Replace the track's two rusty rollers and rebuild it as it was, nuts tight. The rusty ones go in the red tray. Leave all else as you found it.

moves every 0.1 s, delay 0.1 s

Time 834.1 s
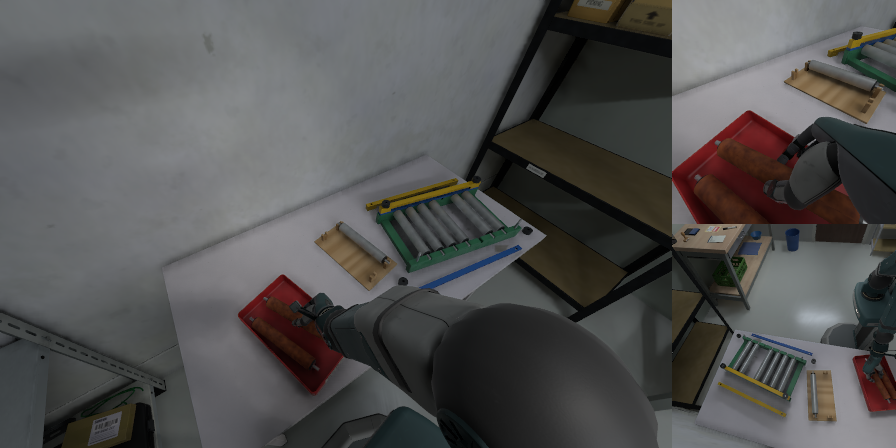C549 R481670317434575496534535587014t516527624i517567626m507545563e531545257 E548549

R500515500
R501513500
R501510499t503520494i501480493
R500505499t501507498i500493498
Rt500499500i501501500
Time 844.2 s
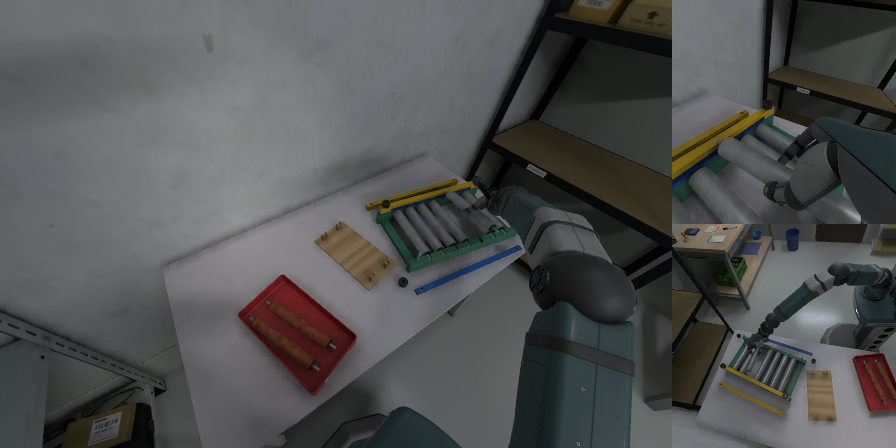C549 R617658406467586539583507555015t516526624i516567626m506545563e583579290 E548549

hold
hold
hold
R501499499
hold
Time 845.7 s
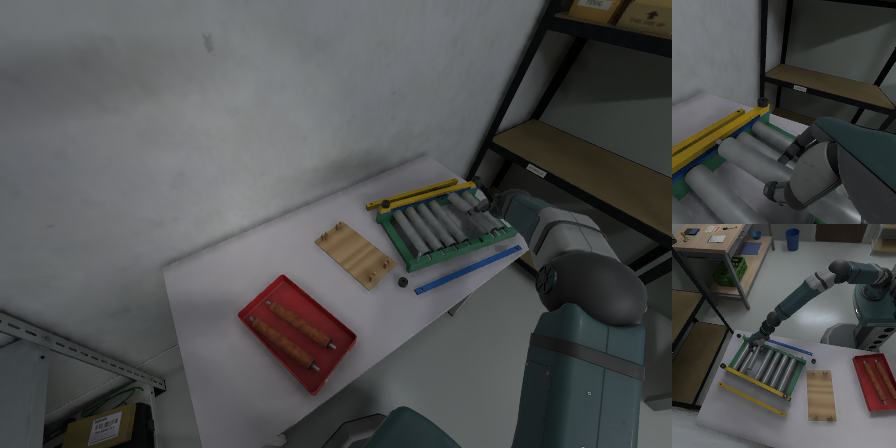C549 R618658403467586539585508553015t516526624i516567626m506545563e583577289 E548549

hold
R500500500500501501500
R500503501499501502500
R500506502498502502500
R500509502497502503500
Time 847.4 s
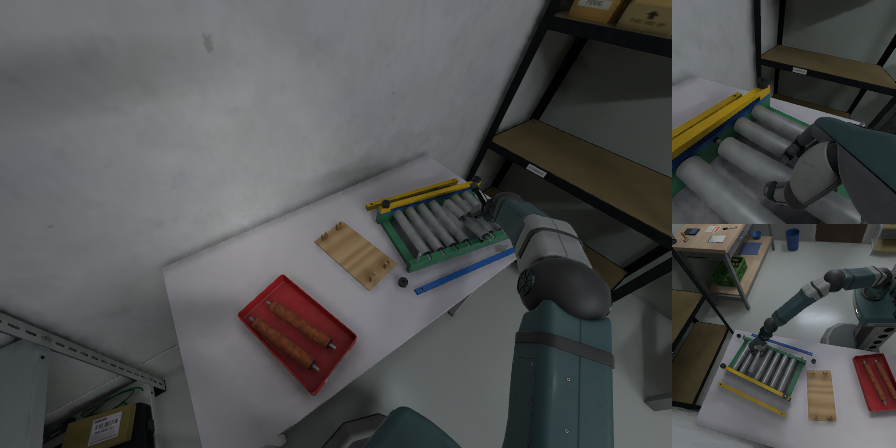C549 R617668406462585535586519547015t516526624i516567626m506545563e584587294 E548549

R500500502
R500500503
R499500504
R499499503
R499499503
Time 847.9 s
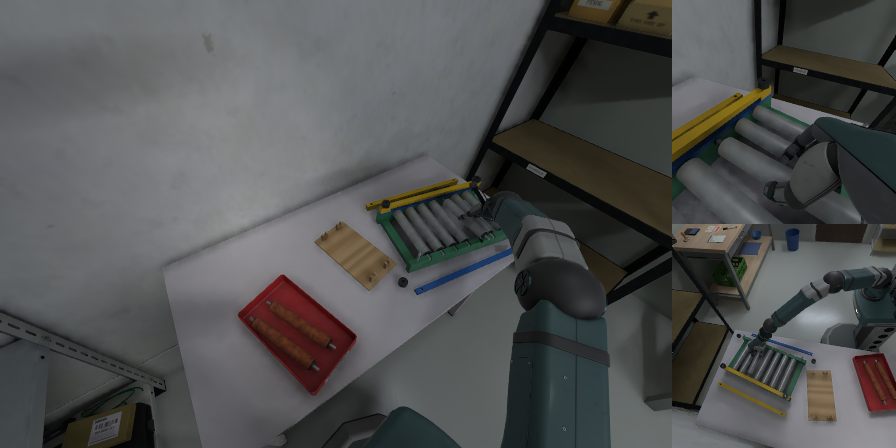C549 R617669407462585535586519548015t516526624i516567626m506545563e584589294 E548549

hold
hold
R500498500
hold
hold
R499499501
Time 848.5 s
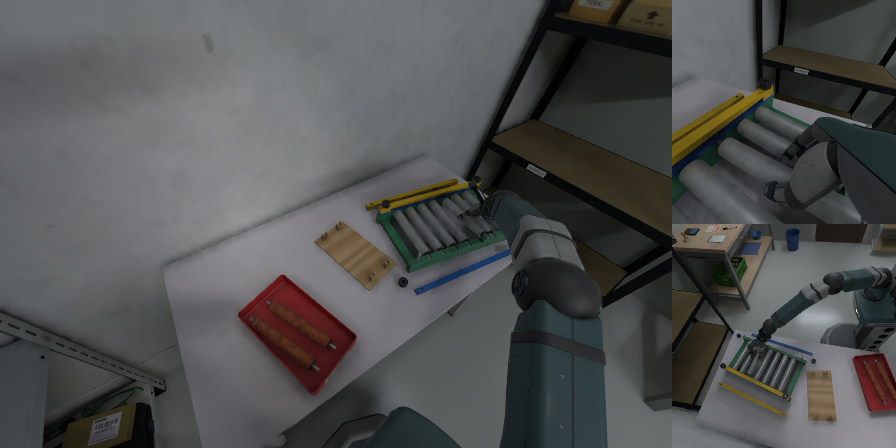C549 R617669408462585535586519548015t516526624i516567626m506545563e584590295 E548549

R498499503501501501500
R497500504
R497501504501500500500
R498501503502499499500
R499500503503499498500
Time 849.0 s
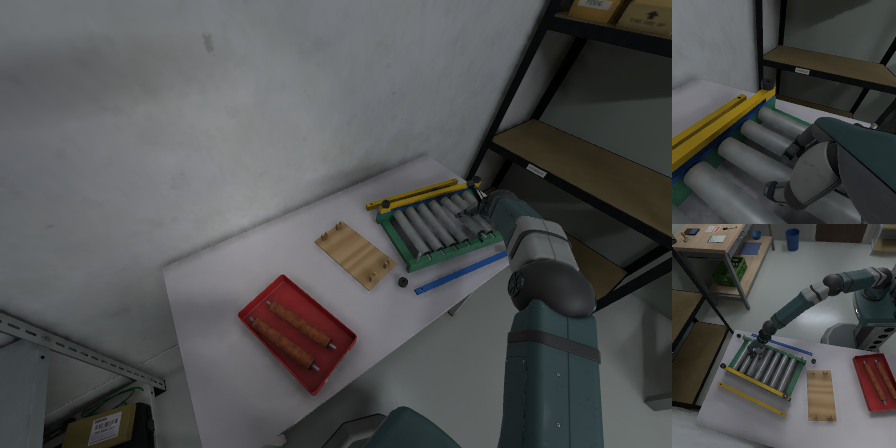C549 R615669410461585537586519548015t516526624i516567626m506545563e584591295 E548549

R499501501504499498500
R499502500504499498500
R499503500505499498500
R500503499505499497500
R500502498505499497500
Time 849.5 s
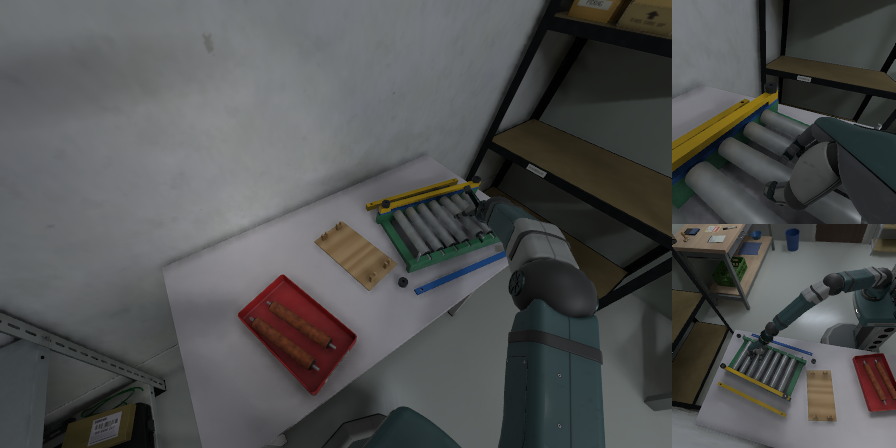C549 R615671411464583542586511550015t516526624i516567626m506545563e583590295 E548549

R500501498504499498500
R499502498504499498500
R499502499504499498500
R499502499503499498500
R500501500t502515496i502485496
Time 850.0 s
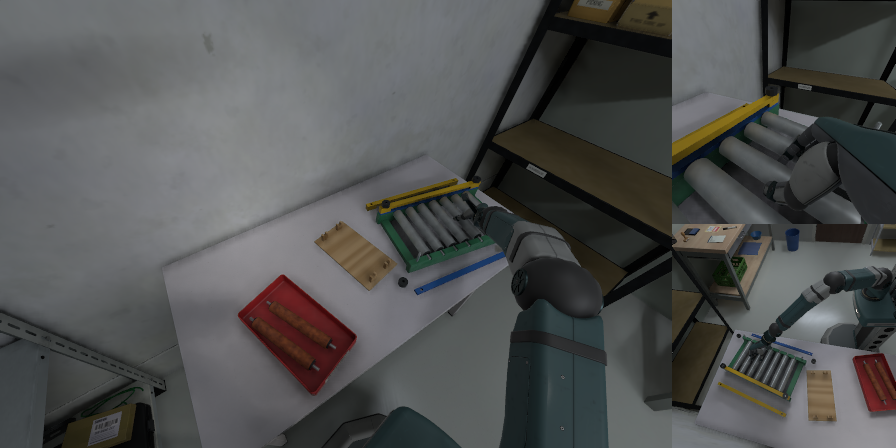C549 R615672410467581548585504552015t516526624i516567626m506545563e583588295 E548549

R500501499501500499500t500505499i500495499
Rt500499500i500501500
R500499500500500500500t500497500i500503500
R500500500
hold
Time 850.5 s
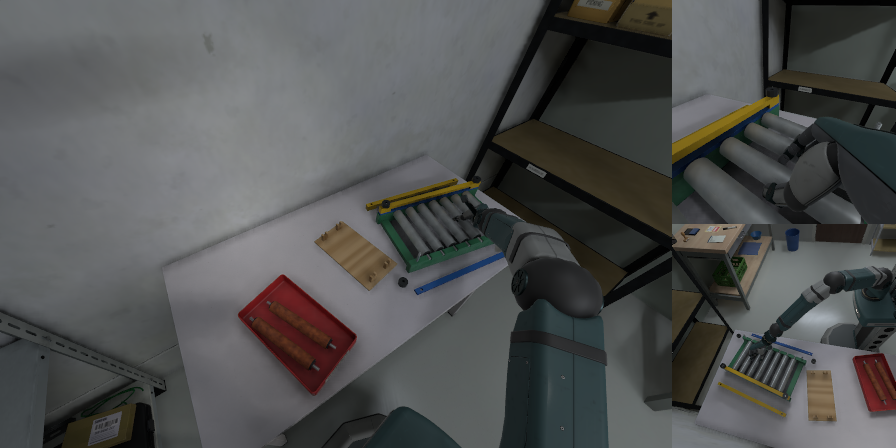C549 R615672411468581549585502553019t516523624i516569626m506545563e583588295 E548549

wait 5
R500501500
hold
hold
R500496500
R500490500
R500483500i500501500m500499502
R500478499t500501500m500499506
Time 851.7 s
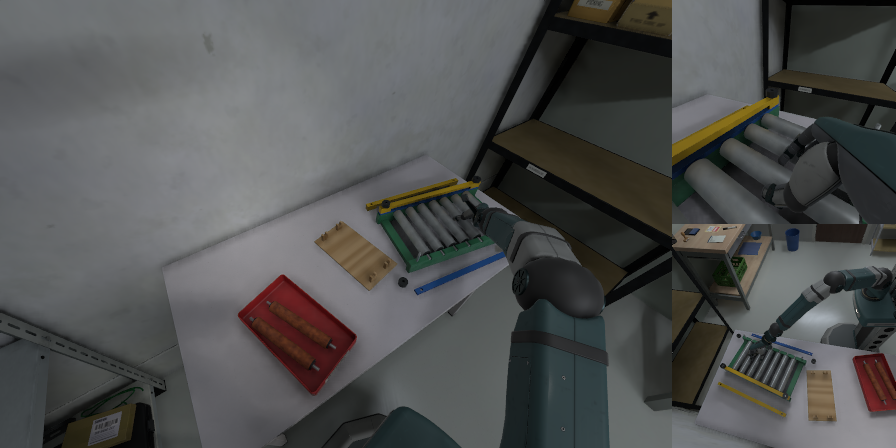C549 R615671410468581549585502553020t516522624i516570626m506545563e583587294 E548549

R499480497t499501500m500498507
R497485493m500499507
R495492485m500500505
R493496478m500500502
R492499474m500501502
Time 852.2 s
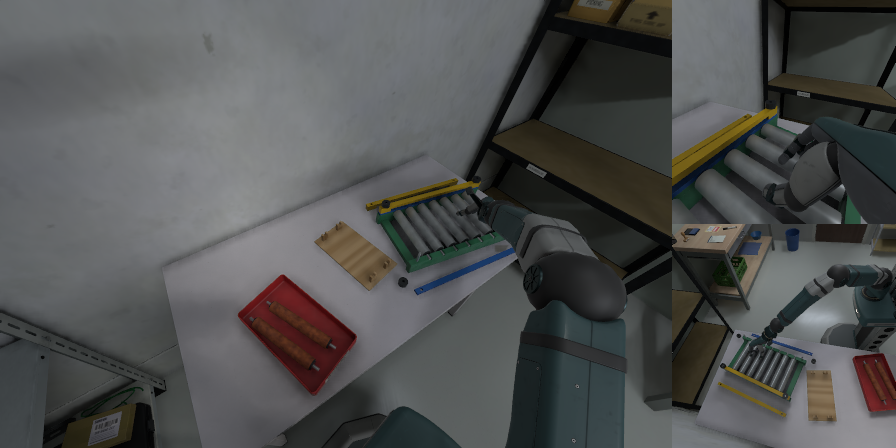C549 R614663407468581549585502553019t515523624i516571626m506543572e582579291 E548549

R491500474
R491500474
R492500474
R492500475
R491500475
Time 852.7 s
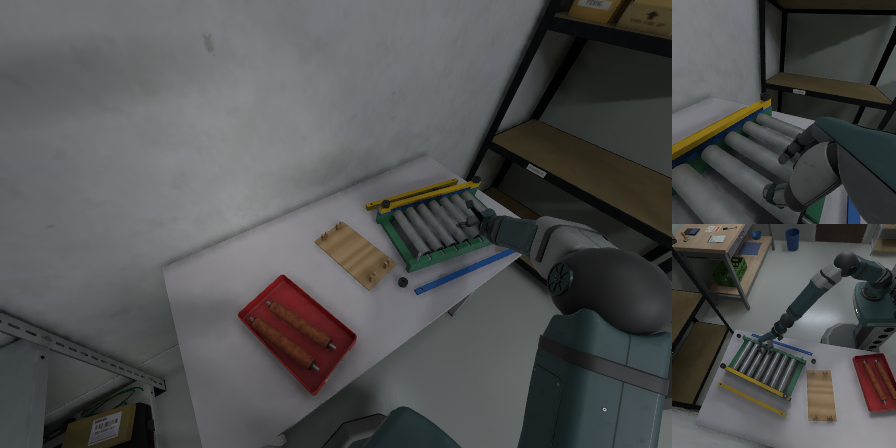C549 R610662393468581549585502552019t515523624i516571626m506544574e580567284 E548549

R491500474
R491500474500500500500
R492500474
R492500475
R491500475
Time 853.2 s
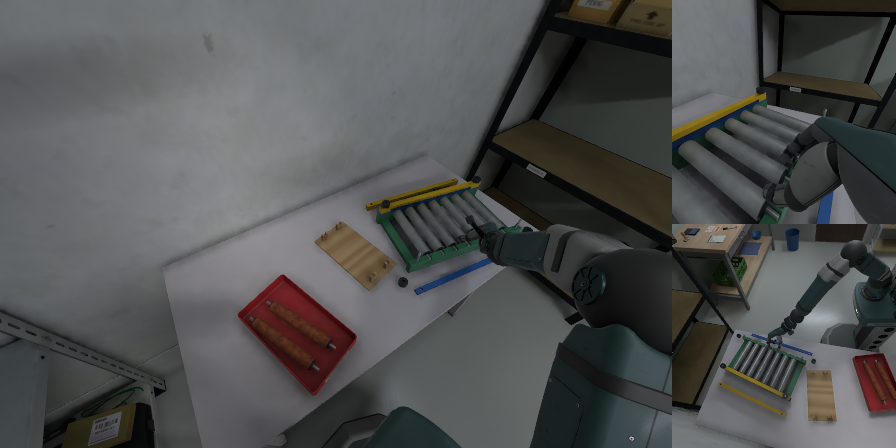C549 R606663379468581549585502552019t515523624i516571626m506544574e578559278 E548549

R491500474499501501500
R491500474
R492500476
R493500482500500500500
R495500488
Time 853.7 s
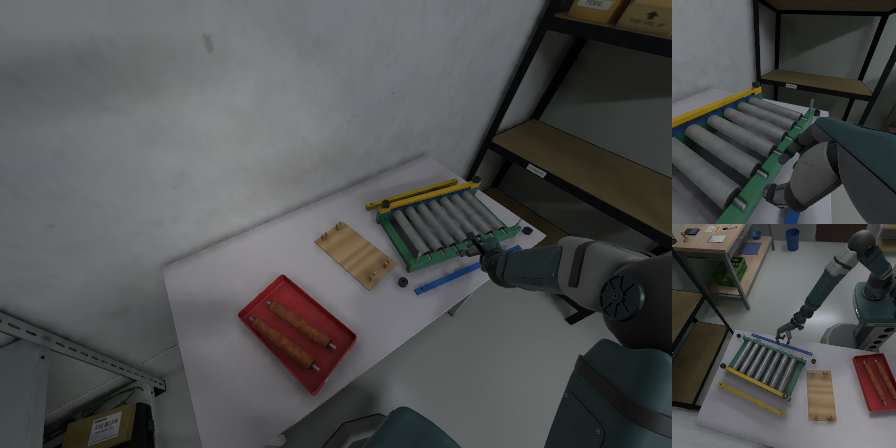C549 R602662366468581549586502551019t515523624i516571626m506544574e576552271 E548549

R498500494
hold
R500500500
hold
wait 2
B502500498
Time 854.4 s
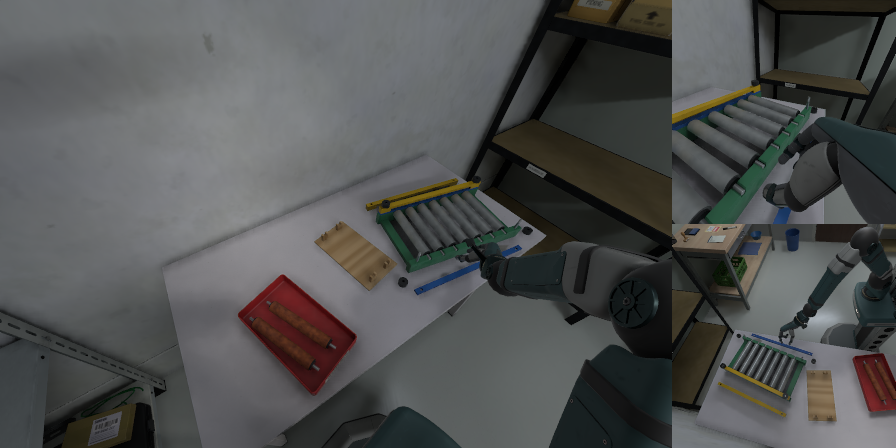C549 R600663363468581549586502551019t515523624i516571626m506544574e575551270 E548549

B508500493
B517500487
B527499479
B535499471
B543499466
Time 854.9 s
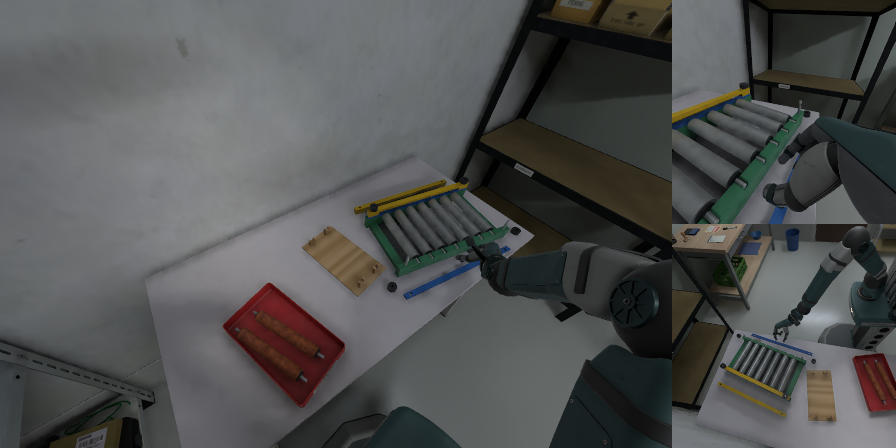C549 R601662363469581549586502551019t515523624i516571626m506544574e573551269 E548549

R501500500 B550498462
B557498456
B562497453
B566497450
B569496448
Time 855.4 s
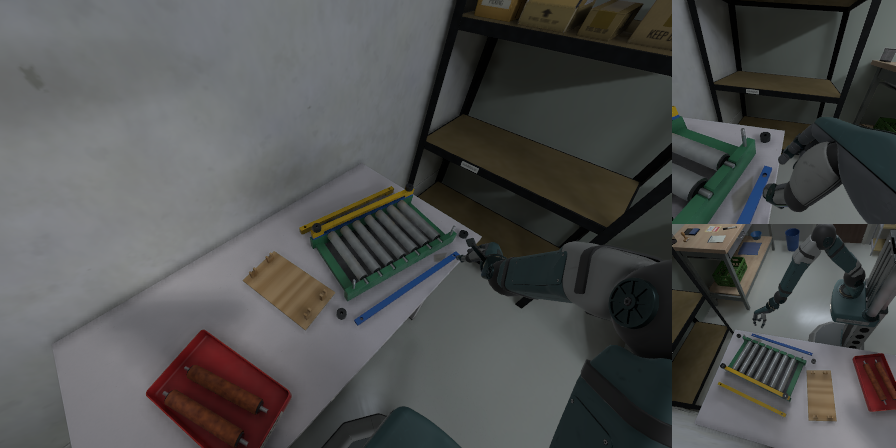C549 R601662362469581549586502551019t515523624i516571626m506544574e572551268 E548549

B571496447
B572496447
B571496448
B570497449
B566497452
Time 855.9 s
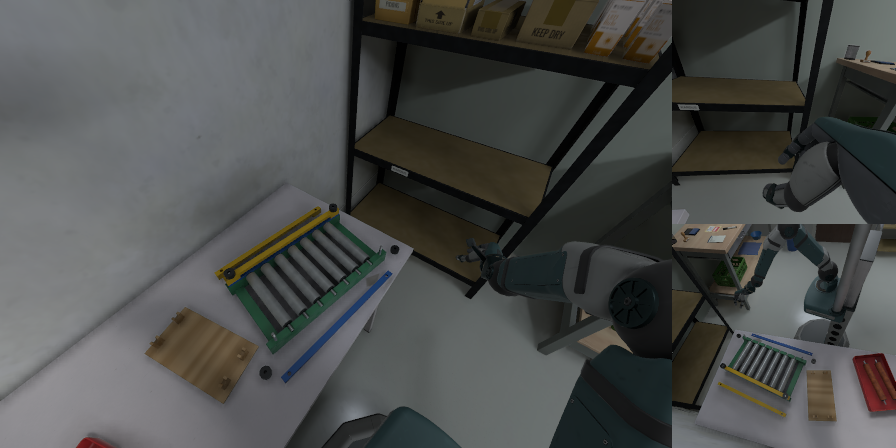C549 R601663362468581549586502551019t515523624i516571626m506544574e571551267 E548549

B562497454
B557497457
B551498463
B544498469
B535499474
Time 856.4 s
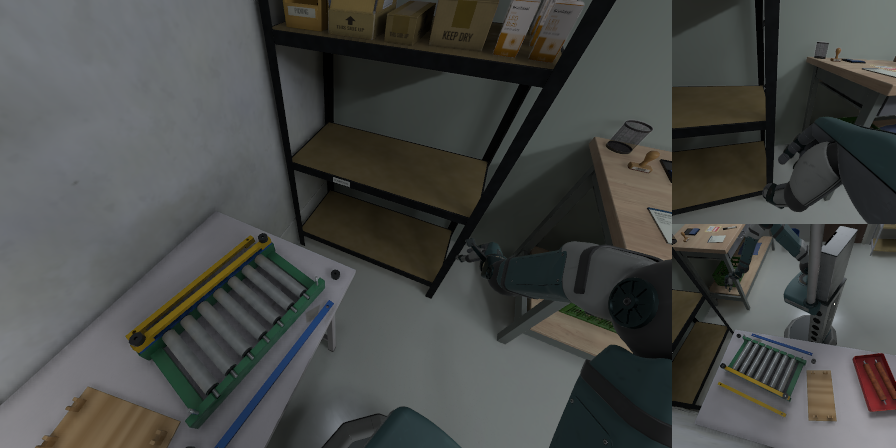C549 R600663362468581549586503551019t515523624i516571626m506544574e572551268 E548549

B527499480
R499499499 B518499487
B509499493
R499500500 B502499501
B500499509
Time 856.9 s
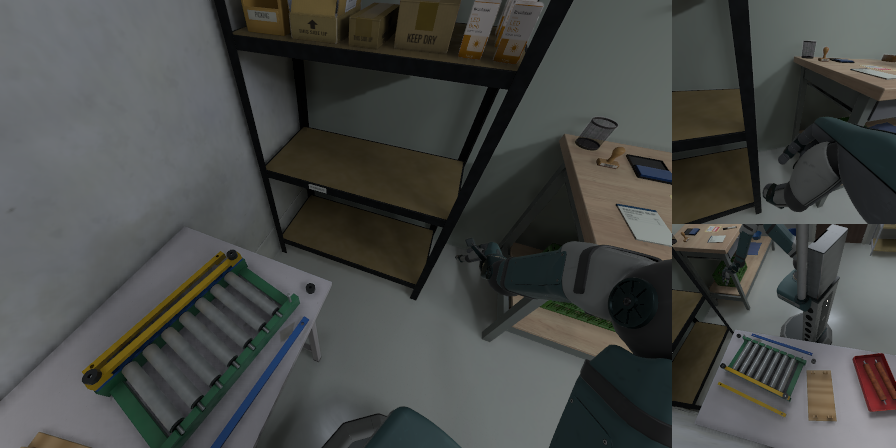C549 R600663362468581549586503551019t515523624i516571626m506544574e575551269 E548549

B500499518
B501499527
B501499536
R499499500 B501499545
R499500500 B502499552
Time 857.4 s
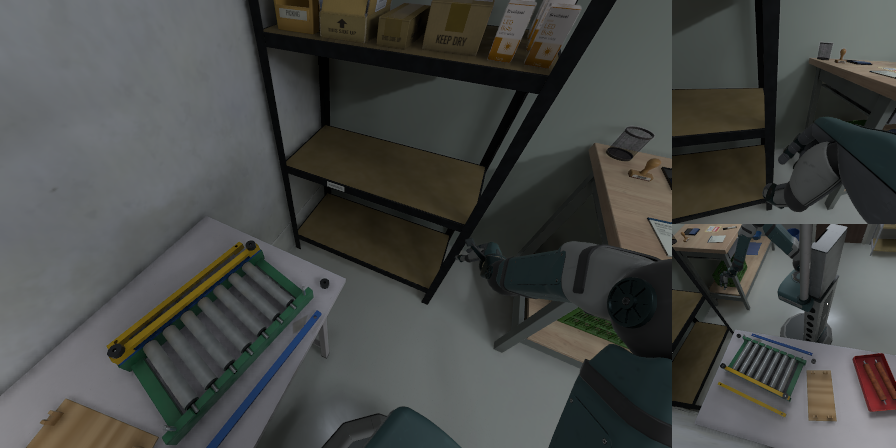C549 R600663363468581549586502551019t515523624i516571626m506544574e576551269 E548549

B502499559
R500500500 B502499565
B502499571
B503499575
R500500500 B503499580
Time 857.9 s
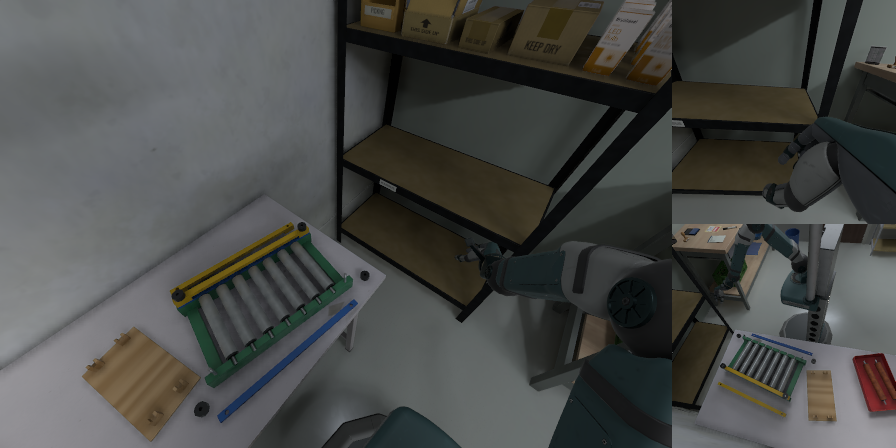C549 R600662363468581549586502551019t515523624i516571626m506544574e577551269 E548549

B503499583
R499500500 B503499585
B504499585
B504499585
B504499585
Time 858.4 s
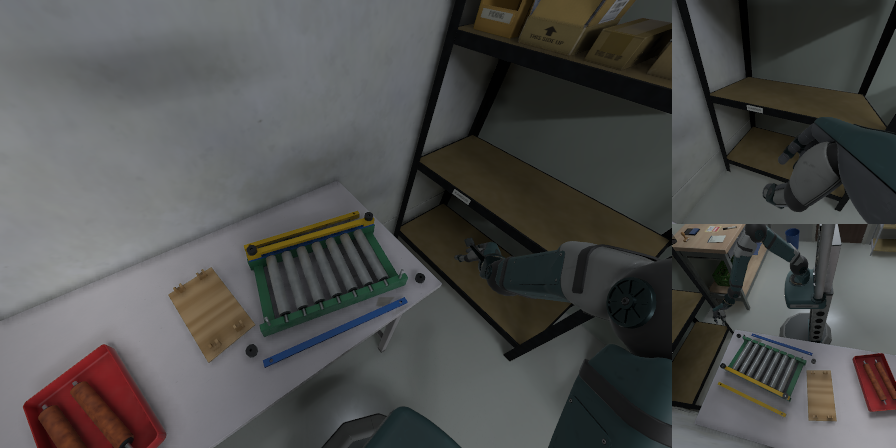C549 R600663363468581549586503551019t515523624i516571626m506544574e576551269 E548549

B503499583
B503499579
B503499574
B503499569
B503499564
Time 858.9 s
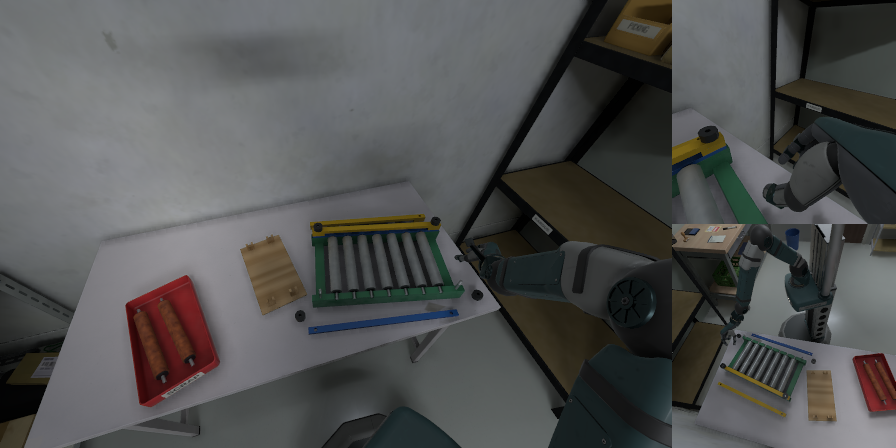C549 R600663363468581549586503551019t515523624i516571626m506544574e576551269 E548549

B503499557
R501500500 B503499549
B503499541
B502499533
R500500499 B501499525
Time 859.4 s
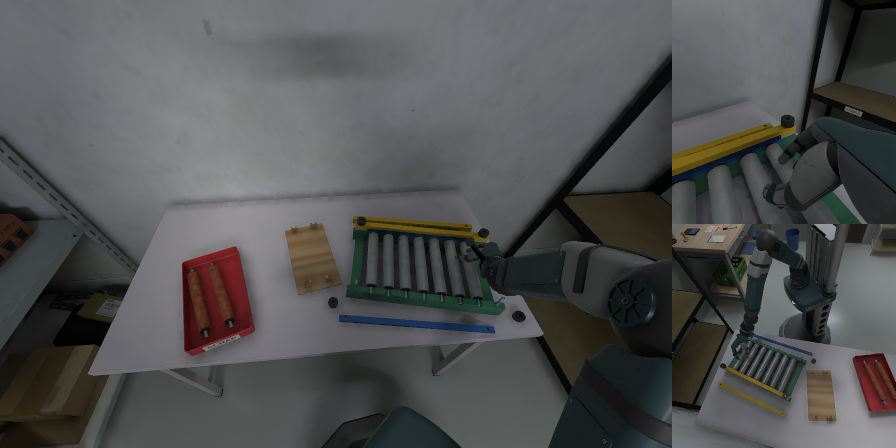C549 R600663363468581549586502551019t515523624i516571626m506544574e576551269 E548549

R500499499 B501499515
R501499499
hold
hold
hold
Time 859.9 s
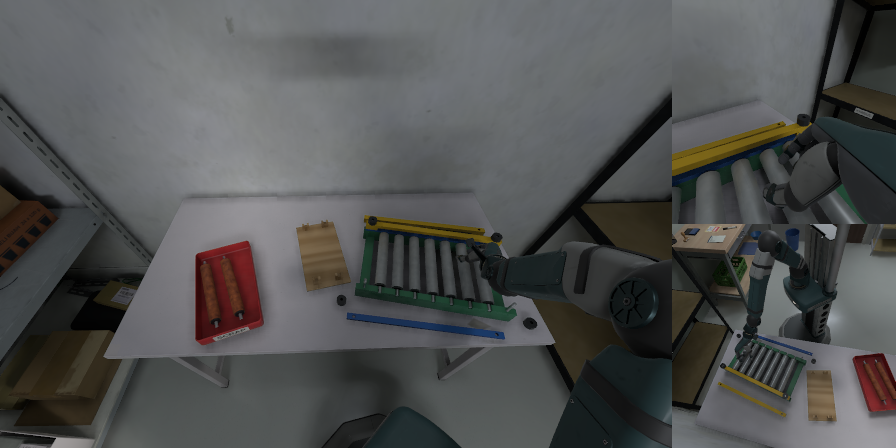C549 R600663362468581549586502551019t515523624i516571626m506544574e575551270 E548549

Rt500499500i499501500 B500500500
Rt500491501i499510501
Rt500479502i499522501
Rt500471500i500528499
Rt500474497i501523496
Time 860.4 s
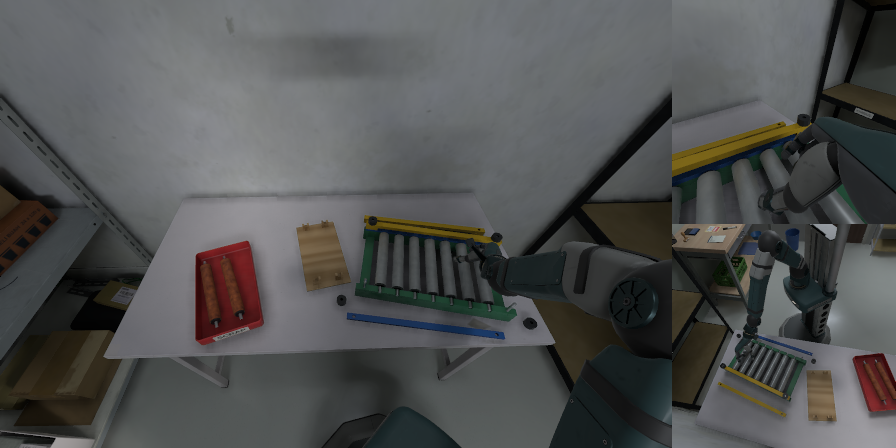C549 R600662362468581549586502551042t515508626i515588627m506544574e575551270 E548549

hold
hold
hold
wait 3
R498500497499499499500t500514501i499493500
R494500493498497497500t500517500i499489500
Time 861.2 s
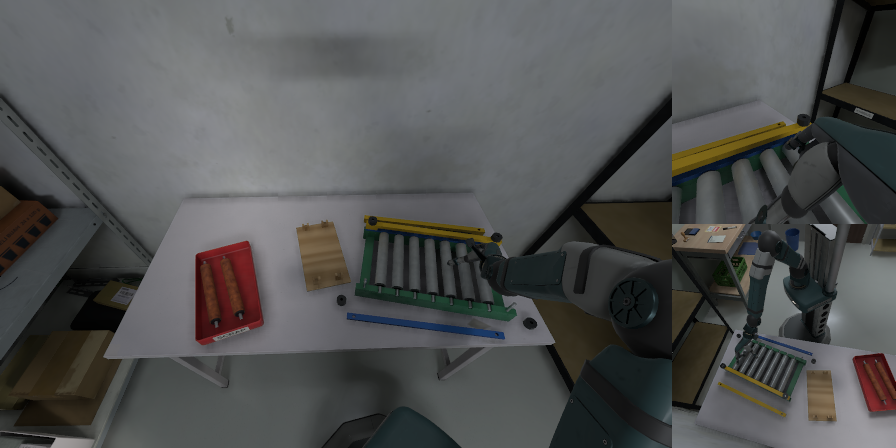C549 R600662362468581549586502551070t515488623i516601625m506544574e575551270 E548549

R487499487496493495500t500515496i500489499
R481499481495490493500t500511490i500490490
R477499477494488492500t501512484i501488482
R475499476493487491500t501511487i501490485
R474500475493486491500t501513492i501491492
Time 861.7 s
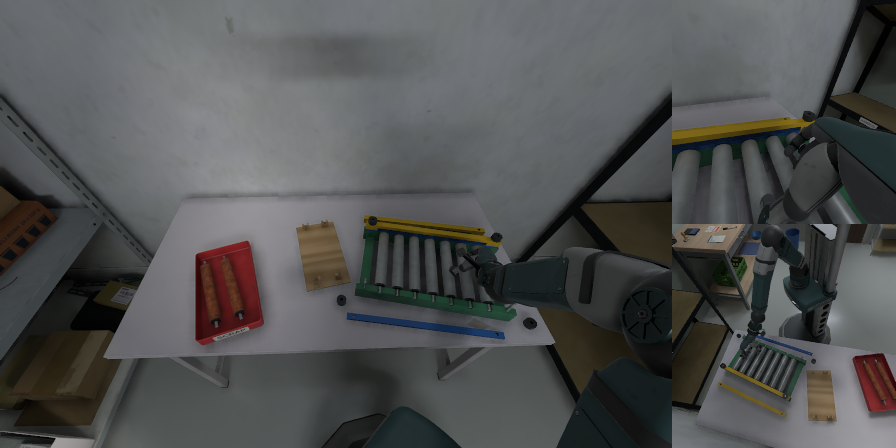C549 R593663354471587539578498562036t516512614i515581616m506544574e572547265 E548549

R474500475493485491500i501490498
R474500476493485491500t501504499i501495499
R474500476494485492500i501496500
R474500476494485492500t500499500i500498500
R475499477494485492500t499500500
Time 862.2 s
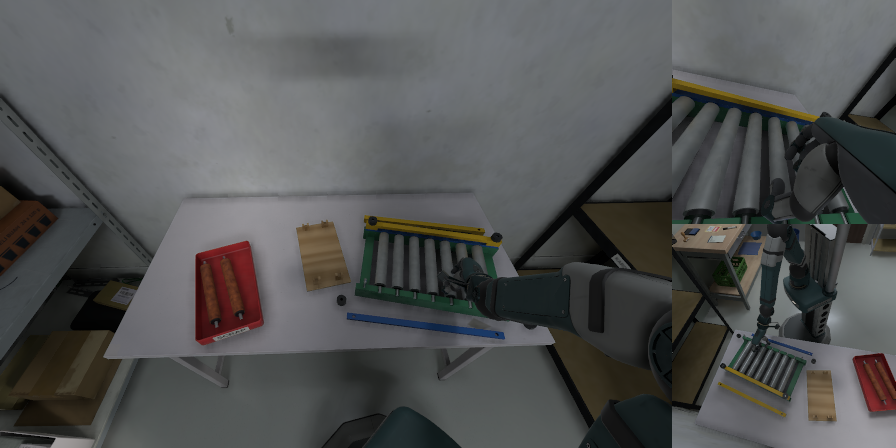C549 R581663340478595522558495581018t517523606i517570607m506544574e566541257 E548549

R475499477494485492500i500499500
R475500478495484492500t500504499i501495499m500500498
R475501478495484492500t500502500i500498500m500500501
R476503478495484493500t501506499i501495499m500500498
R477511479495485493500t500500501i499503501m500500501
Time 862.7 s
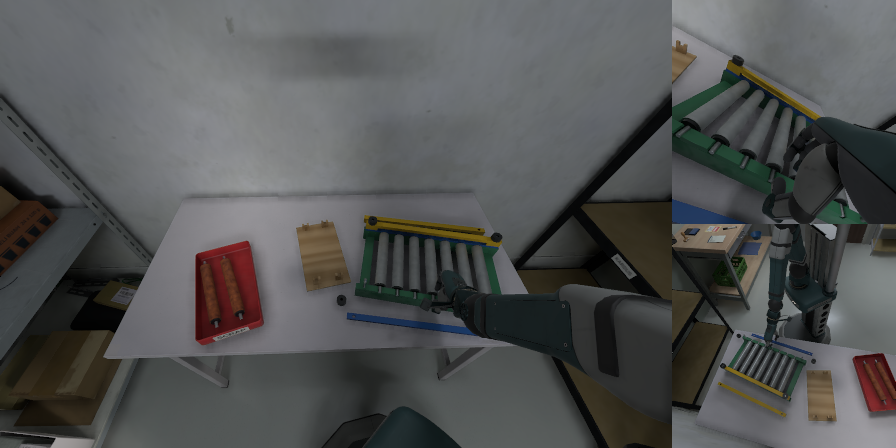C549 R569663327489599508532496595014t517526606i518565607m506544573e561538249 E548549

R479521481496486494500
R484532486497490496500
R490536492499494498500t500499500i500501500
R495530497499497499500
R497520499
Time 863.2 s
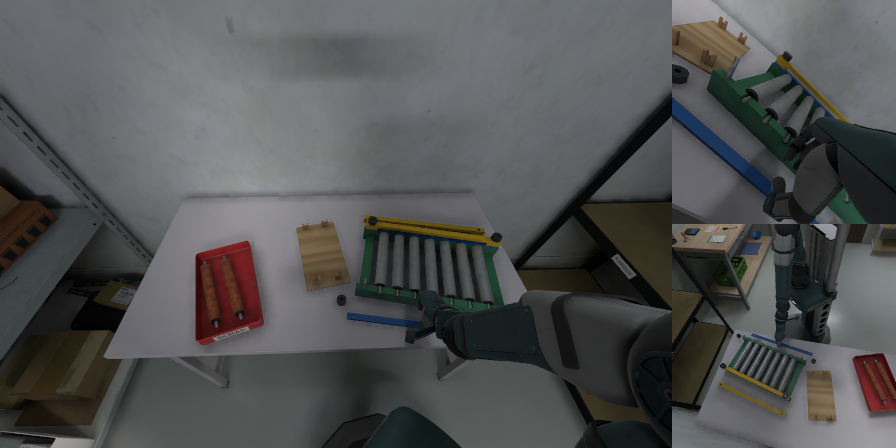C549 R560675319498600501511500599015t517526607i517568608m506544574e559541257 E548549

R499509499
hold
R500500500
hold
hold
hold
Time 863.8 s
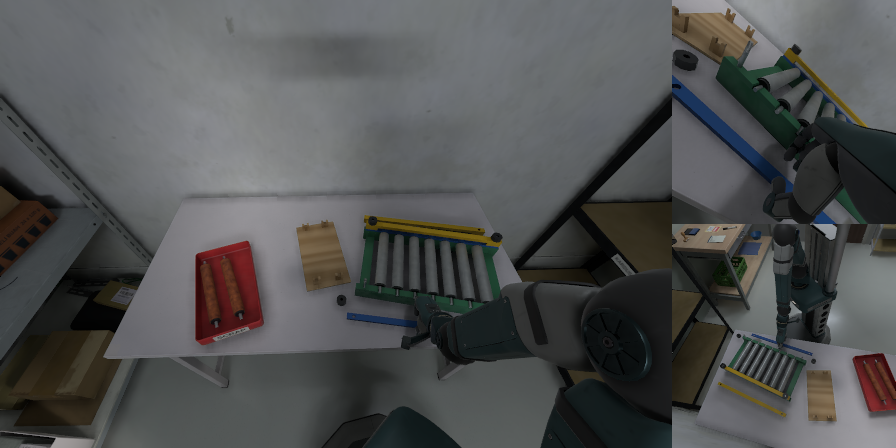C549 R560681318498600500510500599015t517526606i517568608m506544574e559544263 E548549

hold
R500499500
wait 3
R500503500
R500507500
R500512501
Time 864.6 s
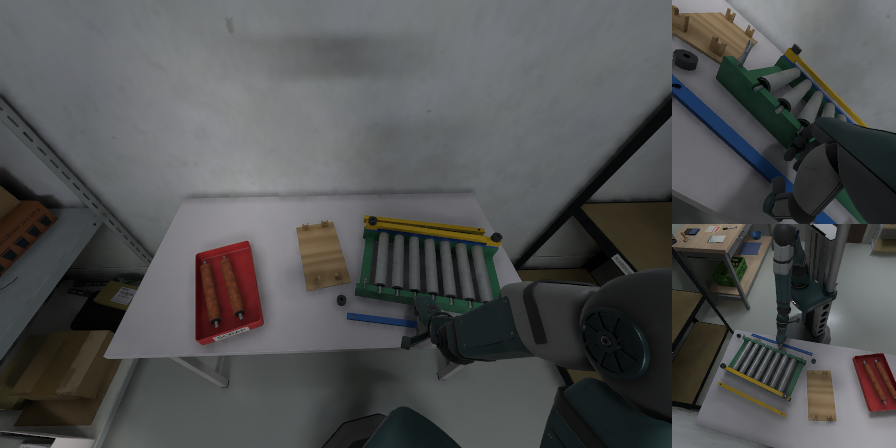C549 R560681318498600500510500599015t517526606i517568608m506544574e559544263 E548549

R500514501
R500514502500500500500
R500510502
Rt501505500i501495500
hold
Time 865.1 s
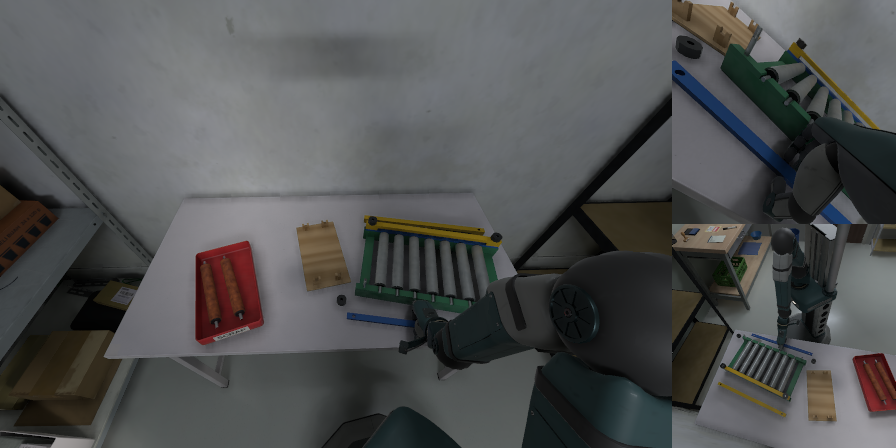C549 R560687318498600501510499600014t517526606i517567608m506544574e560548270 E548549

Ri501495500
Rt500502500i500495500
Rt500502500i500495500
Rt500500499i500498499
R500501499t501507496i502493496m500500498
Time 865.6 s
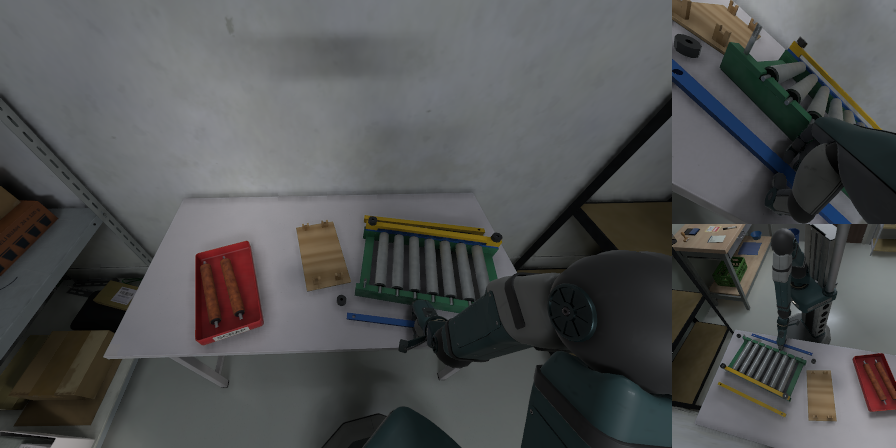C549 R560687319498600500510500600007t517530607i518560608m506544574e560549270 E548549

Rt502514493i503487492m500500497
Rt502515492i503486491m500500497
Rt501517491i502483491m500500497
Rt501517491m500500497
Rm500500497
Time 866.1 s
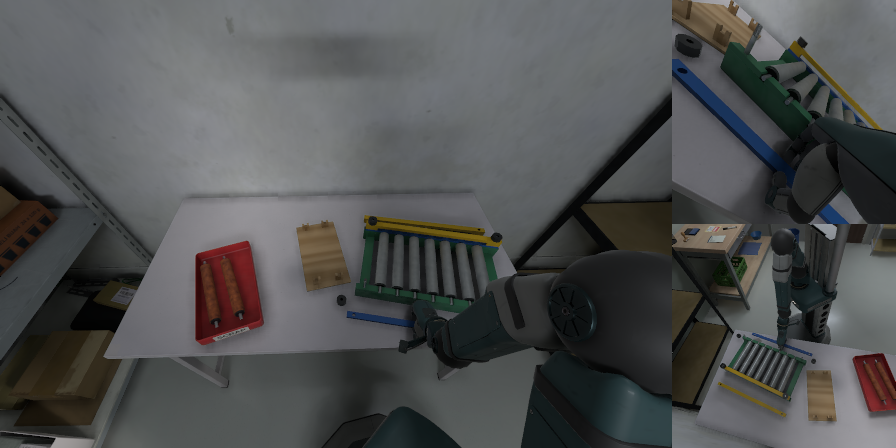C549 R560687318498600500510500600005t518532607i518560608m506544570e560549270 E548549

Rm500500497
hold
R500498500m500500497
R500495500
R500488500
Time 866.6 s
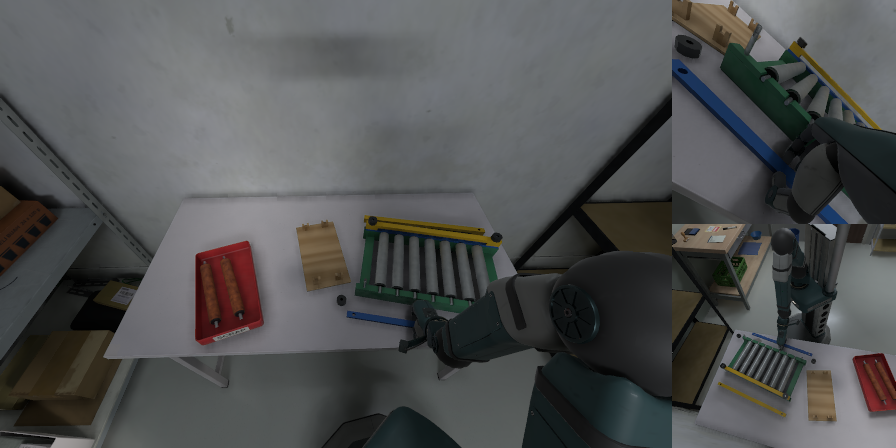C549 R560686318498600500510500600005t518532607i518560608m506544565e560548269 E548549

R500482500i504483489m500501498
R500474500
R500468500
R500464500
R501462500
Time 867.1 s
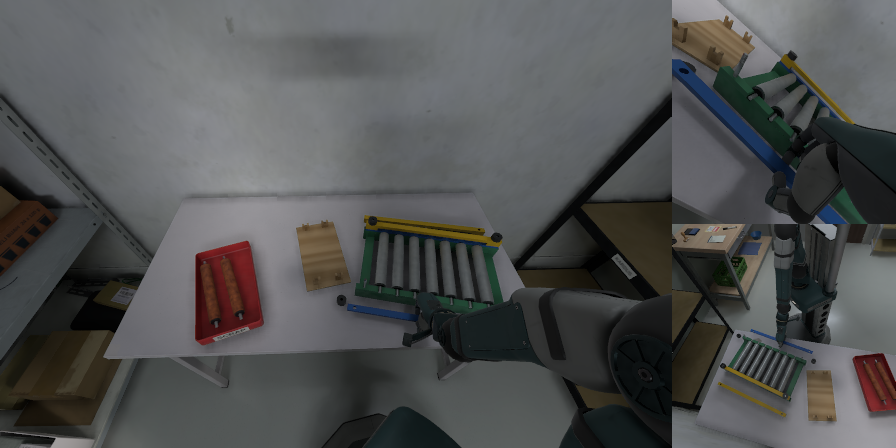C549 R560674318498600501510500600006t518532607i518560608m506545563e559541258 E548549

R502465502
R503471506500501500500
R506479513
R510486519500502500500
R512493523500502500500
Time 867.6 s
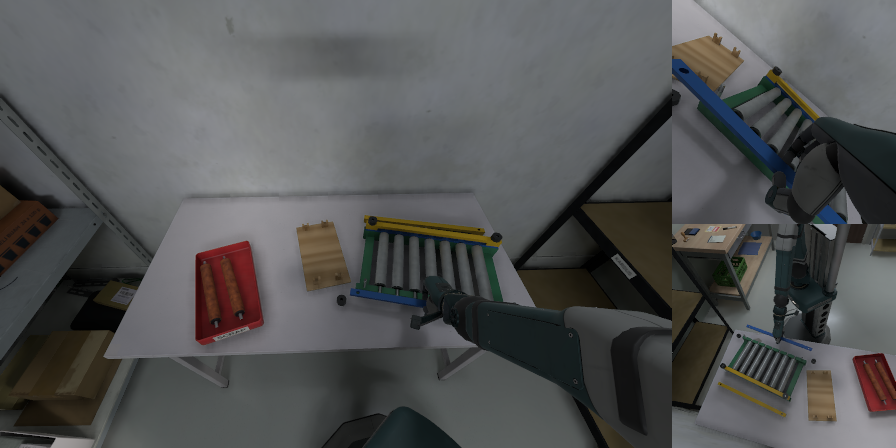C549 R561659322498600501511500599006t518532607i518560608m506545563e558535242 E548549

R513498524500502500500
R511500521500502500500
R509500517500502500500
R506501510
R503503504
